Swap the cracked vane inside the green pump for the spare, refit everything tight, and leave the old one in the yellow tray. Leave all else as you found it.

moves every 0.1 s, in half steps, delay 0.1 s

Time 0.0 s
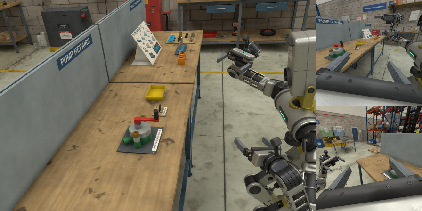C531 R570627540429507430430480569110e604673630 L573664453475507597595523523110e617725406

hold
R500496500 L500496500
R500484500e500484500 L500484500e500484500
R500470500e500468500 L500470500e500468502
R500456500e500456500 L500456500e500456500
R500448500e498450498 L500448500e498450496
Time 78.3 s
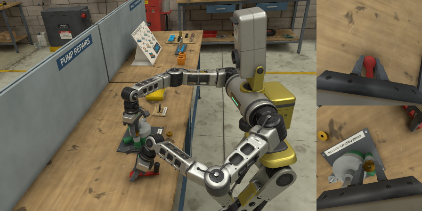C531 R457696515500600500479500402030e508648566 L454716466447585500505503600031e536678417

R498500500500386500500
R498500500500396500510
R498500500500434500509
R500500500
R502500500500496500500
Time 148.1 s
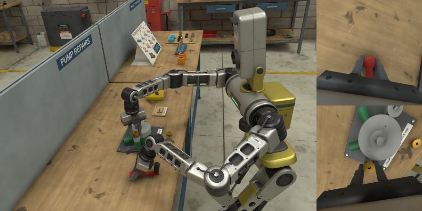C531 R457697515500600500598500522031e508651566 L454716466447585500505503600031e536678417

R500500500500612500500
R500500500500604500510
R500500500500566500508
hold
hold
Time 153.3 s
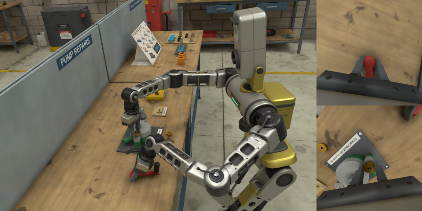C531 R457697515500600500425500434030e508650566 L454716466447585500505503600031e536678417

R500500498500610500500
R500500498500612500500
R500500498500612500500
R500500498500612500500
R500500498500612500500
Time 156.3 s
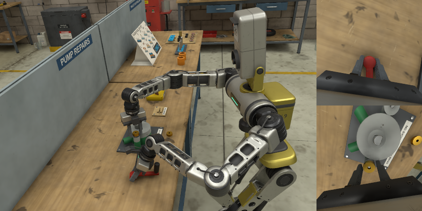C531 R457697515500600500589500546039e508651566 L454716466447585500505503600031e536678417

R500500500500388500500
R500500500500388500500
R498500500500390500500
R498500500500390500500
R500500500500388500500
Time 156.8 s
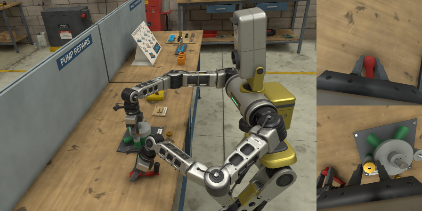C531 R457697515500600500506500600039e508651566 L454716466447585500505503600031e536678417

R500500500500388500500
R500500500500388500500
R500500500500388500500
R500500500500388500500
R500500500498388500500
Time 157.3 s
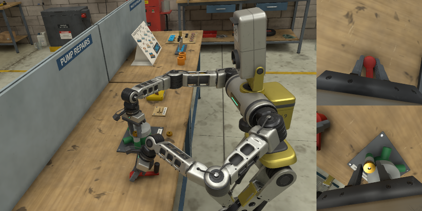C531 R457697515500600500411500546039e508651566 L454716466447585500505503600031e536678417

R500500500498388500500
R500500500500388500500
R500500500500390500500
R500500500500390500500
R500500502500388500500
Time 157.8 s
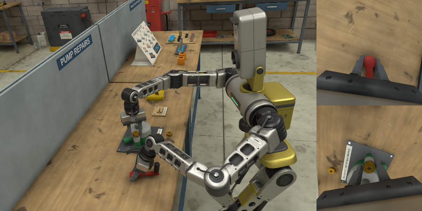C531 R457697515500600500415500448039e508651566 L454716466447585500505503600031e536678417

R500500500500388500500
R500500500500388500500
R500500500500388500500
R500500500500388500500
R500500500500388500500
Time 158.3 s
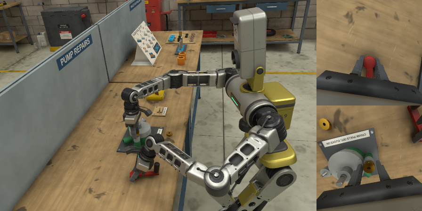C531 R457697515500600500492500400039e508651566 L454716466447585500505503600031e536678417

R500500500500396500500
R500500500500436500500
R500500500500476500500
hold
R500500500500500500461
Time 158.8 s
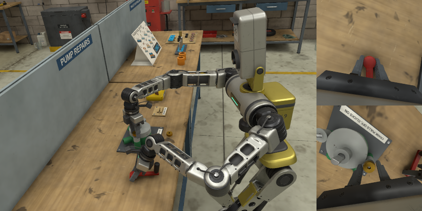C531 R457697515500600500559500419039e508651566 L454716466447585500505503600031e536678417

hold
hold
hold
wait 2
R500500500500546500500
R500500500500594500500
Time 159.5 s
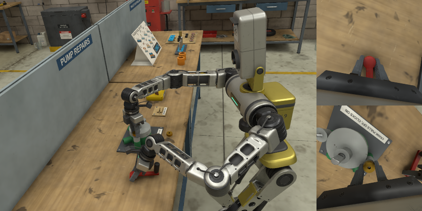C531 R457697515500600500556500417030e508651566 L454716466447585500505503600031e536678417

R502500500500612500500
R502500500500612500500
R502500498500610500500
R502500498500610500500
R500500498500612500500
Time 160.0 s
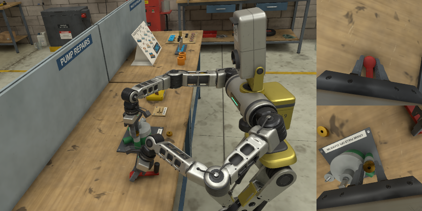C531 R457697515500600500449500414030e508651566 L454716466447585500505503600031e536678417

R500500498500612500500
R500500498500612500500
R500500498500612500500
R500500498500612500500
R500500498500612500500
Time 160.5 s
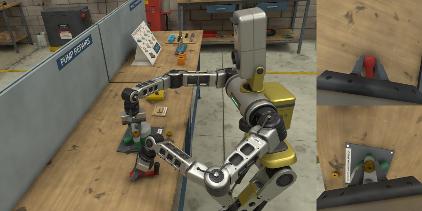C531 R457697516500600500400500501030e508651566 L454716466447585500505503600031e536678417

R500500498500612500500
R500500498500612500500
R500500498500612500500
R498500498500612500500
R498500498500612500500
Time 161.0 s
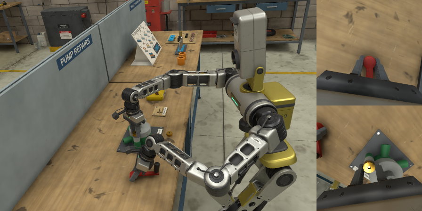C531 R457697515500600500450500587030e508651566 L454716466447585500505503600031e536678417

R498500498500612500500
R498500498500612500500
R498500498500612500500
R498500500500612500500
R498500500500612500500
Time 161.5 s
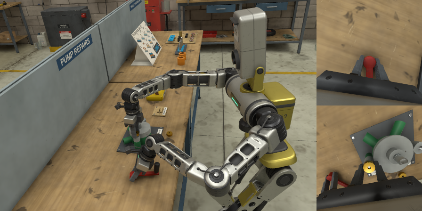C531 R457697515500600500540500592030e508651566 L454716466447585500505503600031e536678417

R498500500500612500500
R498500500500612500500
R498500500500612500500
R500500500500612500500
R500500500500612500500
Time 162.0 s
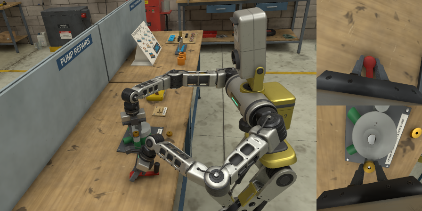C531 R457697515500600500600500502030e508651566 L454716466447585500505503600031e536678417

R500500500500606500510
R500500500500566500509
R500500500500524500500
hold
R500500500500492500500
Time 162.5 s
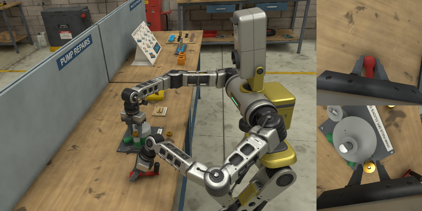C531 R457697515500600500588500453039e508651566 L454716466447585500505503600031e536678417

R500500500500454500500
R500500500500412500500
R500500500500392500500
R500500500500388500500
R500500500500388500500
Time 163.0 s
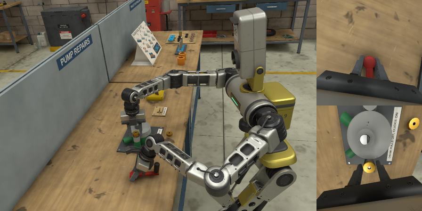C531 R457697515500600500597500525039e508651566 L454716466447585500505503600031e536678417

R500500500500388500500
R500500500500388500500
R500500500500388500500
R500500500500388500500
R500500500500388500500
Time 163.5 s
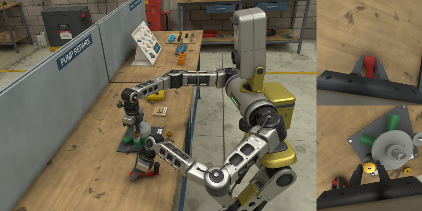C531 R457698515500600500537500593039e508651566 L454716466447585500505503600031e536678417

R500500500500390500500
R500500500500390500500
R500500500500388500500
R500500500498388500500
R500500500498388500500
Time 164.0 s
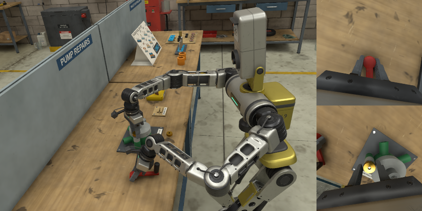C531 R457698515500600500439500579039e508651566 L454716466447585500505503600031e536678417

R500500500500388500500
R500500500500388500500
R500500500500388500500
R500500500500388500500
R500500500500388500500
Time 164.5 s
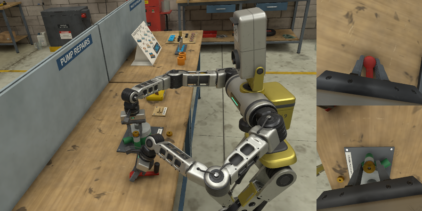C531 R457698515500600500401500487039e508651566 L454716466447585500505503600031e536678417

R500500500500390500500
R500500500500390500500
R500500500500388500500
R500500500500388500500
R500500500500388500500
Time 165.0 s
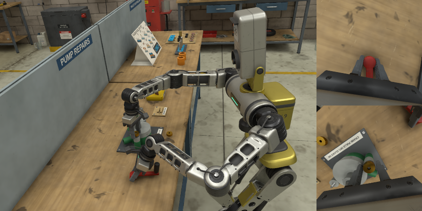C531 R457698515500600500471500404039e508651566 L454716466447585500505503600031e536678417

R500500500500388500500
R500500500500388500500
R500500500500396500500
R500500500500434500500
hold
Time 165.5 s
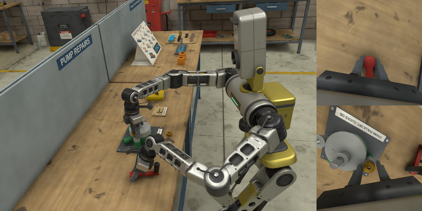C531 R457698515500600500557500418039e508651566 L454716466447585500505503600031e536678417

hold
R500500500500500500461
hold
hold
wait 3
R500500500500546500500
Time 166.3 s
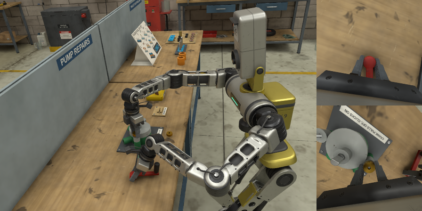C531 R457698515500600500558500419031e508651566 L454716466447585500505503600031e536678417

R500500500500592500500
R500500500500610500500
R500500498500612500500
R500500498500612500500
R500500498500610500500
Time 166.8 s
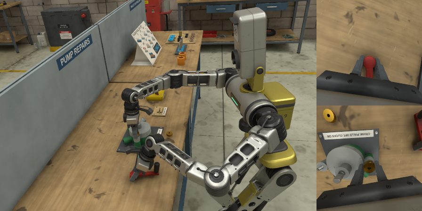C531 R457698515500600500477500403031e508651566 L454716466447585500505503600031e536678417

R500500498500610500500
R500500498500612500500
R500500498500612500500
R500500498500612500500
R500500498500610500500
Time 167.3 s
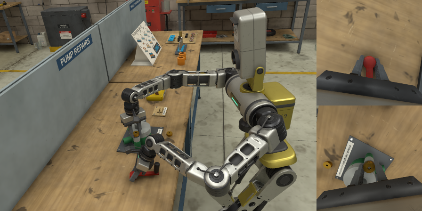C531 R457698515500600500405500470031e508651566 L454716466447585500505503600031e536678417

R500500498500610500500
R500500498500612500500
R500500498500612500500
R500500498500610500500
R500500498500610500500
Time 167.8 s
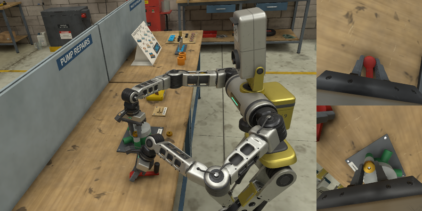C531 R457698515500600500425500566031e508651566 L454716466447585500505503600031e536678417

R500500498500612500500
R500500498500612500500
R498500498500612500500
R500500498500612500500e500508500
R500500498500614500500
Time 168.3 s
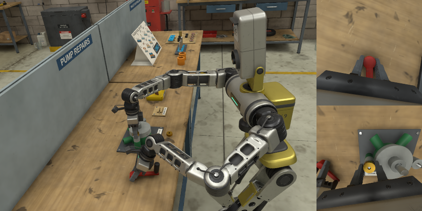C531 R457698515500600500518500598031e508651566 L454716466447585500505503600031e536678417

R500500498500608500500
R500500498500586500500
R500500500500556500500
R500500500500528500500
hold
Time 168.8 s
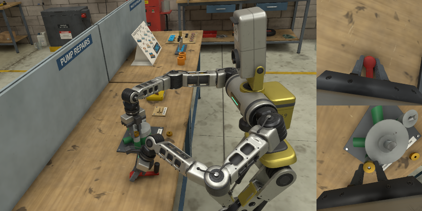C531 R457698515500600500578500562031e508652566 L454716466447585500505503600031e536678417

hold
hold
hold
R498500502
R496500504
hold
hold
R500500500500500500500
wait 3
R500500500500500500514
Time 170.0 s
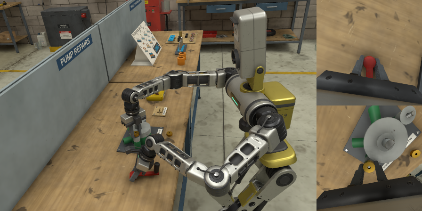C531 R457698515500600500579500561030e508652566 L454716466447585500505503600031e536678417

hold
R500500500
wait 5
R500500498500504500500
hold
R502500498
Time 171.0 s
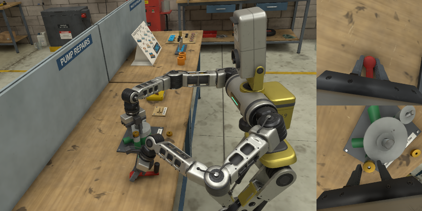C531 R457698515500600500581500559044e508652566 L454716466447585500505503600031e536678417

hold
R500500500
hold
R498484502
R498466502
R502458504500492500500
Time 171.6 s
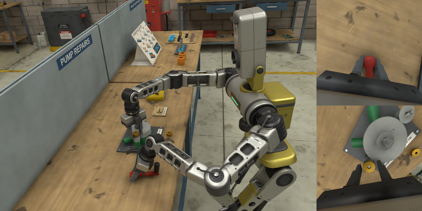C531 R457695515500600500581500559044e508650565 L454716466447585500505503600031e536678417

R510462507500480500500
R519468511500470500500
R529478516500464500500
R533486518500462500500
R533494518500462500500
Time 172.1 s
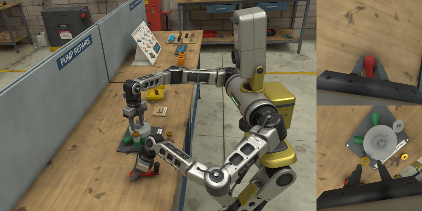C531 R461687517500600500567500574044e508647570 L454716466447585500505503600031e536678417

R533498518500462500500
R537502521500464500500
R540506523500464498500
R544508525500462498500
R546510525500462500500
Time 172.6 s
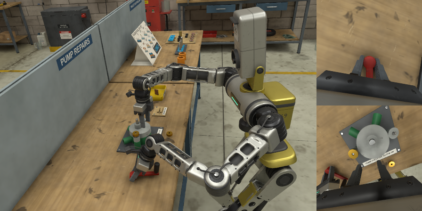C531 R472687523500600500534500594044e509649585 L454716466447585500505503600031e536678417

R548510526500464500500e513494547
R546512525500464498500e515488545
R544512525500462498500
R540512523500462500500
R537514521500464500500
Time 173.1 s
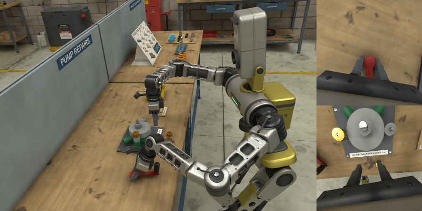C531 R483690530500600500502500600044e512648595 L454716466447585500505503600031e536678417

R533516518500464500500
R531516516500464498500
R533522516500464498500
R533530518500464500500
R527534516500468500500
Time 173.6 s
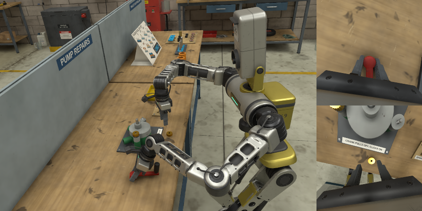C531 R493694535500600500468500595044e515651602 L454716466447585500505503600031e536678417

R517532511500474500500
R510526505500480500500
R506520502500486500500
R502512500
hold
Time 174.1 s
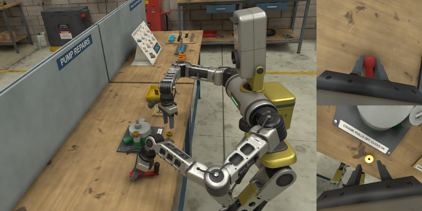C531 R497702537500600500447500585044e517655606 L454716466447585500505503600031e536678417

hold
hold
R498516500
R498534500
R500548500
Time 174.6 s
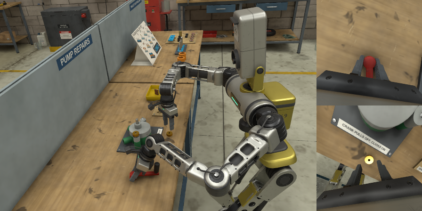C531 R497705537500600500447500585044e517656606 L454716466447585500505503600031e536678417

R500550500
R500546500
R500534500
R500518500
hold
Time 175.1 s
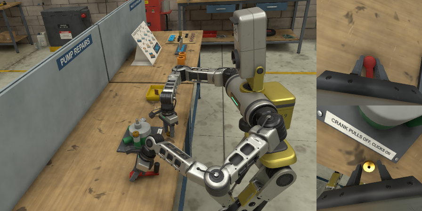C531 R497717537500600500447500585044e518662606 L454716466447585500505503600031e536678417

hold
R500500500500498500460
R500500500500498500460
R500500500500500500469
hold
hold
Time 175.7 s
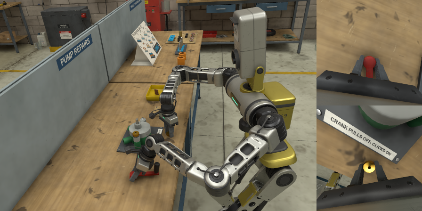C531 R497717537500600500447500585031e518662606 L454716466447585500505503600031e536678417

hold
R500486500500498500500
R498470500500494500500
R498460500500484500500
R498456500502476500500
R494452502500470500500
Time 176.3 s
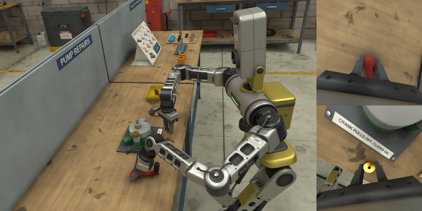C531 R497709537500600500438500578031e517659606 L454716466447585500505503600031e536678417

R492450503500468498500
R488452505500466498500
R484454505500464500500
R477458508500464500500
R471460510500464500500
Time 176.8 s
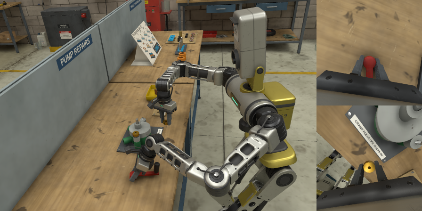C531 R494697538500600500418500557031e517654606 L454716466447585500505503600031e536678417

R465464513500464500500
R459468515500464502500
R453476519500464502500
R446482520500464500500e497486492
R442484522500464500500
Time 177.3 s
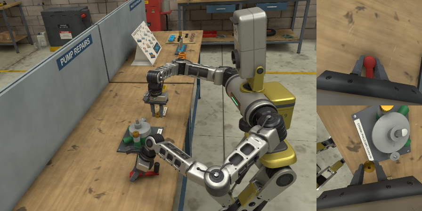C531 R481689543500600500403500524031e516650604 L454716466447585500505503600031e536678417

R442488520500464500500
R446492520500464502500
R448494520500464502500
R457500517500466500500
R465508511502470500500
